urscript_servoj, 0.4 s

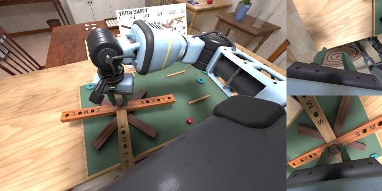R joints 112 28 -77 111 -94 102 115, 451 -90 915, 1 -1 -100, 55 83 0, 32. L joints 137 71 -86 118 105 -105 10, 415 354 1026, 0 0 -100, -63 -77 0, 50. Torso joints 370. Base. Head -30 51. Camera 192 -38 1265, 54 -32 -78, -51 -86 0
servoj([1.9502, 0.4895, -1.3411, 1.9342, -1.6391, 1.7743, 2.0084]) # right
rq_move(180) # right
servoj([2.3994, 1.2382, -1.5018, 2.0531, 1.8348, -1.8408, 0.1690]) # left
rq_move(138) # left
set_torso([0.370])
set_base([0.000, 0.000, 0.0000])
set_head([-0.5295, 0.8960])

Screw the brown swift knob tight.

servoj([1.9458, 0.4909, -1.3452, 1.9340, -1.6461, 1.7653, 2.4905]) # right
rq_move(143) # right
servoj([2.3992, 1.2390, -1.5018, 2.0545, 1.8347, -1.8405, 0.1694]) # left
set_base([0.000, 0.000, -0.0003])
